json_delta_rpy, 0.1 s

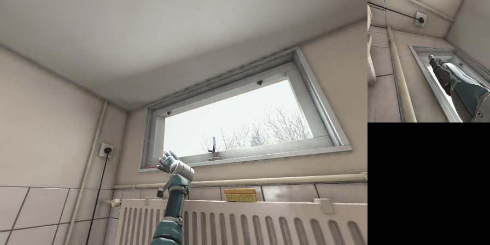R 541 -690 1854, 34 -93 -11, 71 18 69, 14, tips 56 104 73, 26 144 97, 4 123 122, -17 145 97, -40 121 88. Camera 91 -65 1746, 48 -76 44, -85 -53 0

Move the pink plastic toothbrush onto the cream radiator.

{"arm": {"position": {"x": 1.8, "y": -5.9, "z": 0.3}}}
